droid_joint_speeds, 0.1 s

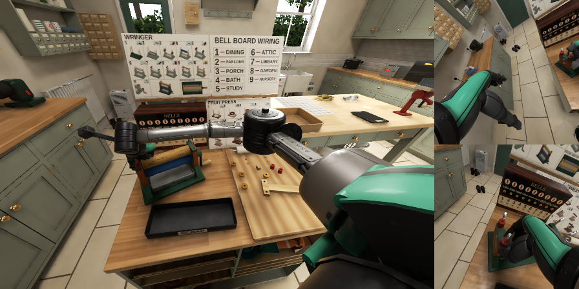R joints 85 20 -90 89 -136 77 -72, 575 21 194, 15 28 -95, 89 -46 0, 13, tips 15 26 124, 15 64 126, 6 43 74, -10 40 66, -21 39 60. L joints 7 120 25 104 113 -74 26, 420 338 505, 0 0 -100, -100 0 0, 96, tips 15 12 123, 21 -106 124, 4 -106 125, -13 -107 122, -28 -104 102. Torso joints 358. Base. Head -29 35. Camera 90 -43 571, 70 -40 -59, -49 -87 1

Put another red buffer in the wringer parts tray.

[0.00, 0.00, 0.00, 0.00, 0.00, 0.01, 0.00, 0.93, 0.000, 0.000, 0.000, 0.001, -0.015, 0.001, 0.000, 0.000, 0.000, 0.000, 0.000, 0.000, 0.000, 0.000, 0.000, 0.01, -0.01, 0.00, 0.00, 0.00, -0.01, 0.00, 0.00, 0.000, 0.000, 0.000, 0.000, 0.000, 0.000, 0.000, 0.000, 0.000, 0.000, 0.000, 0.000, 0.000, 0.000, 0.000, 0.000, 0.000, 0.000, 0.00, 0.00, 0.00]
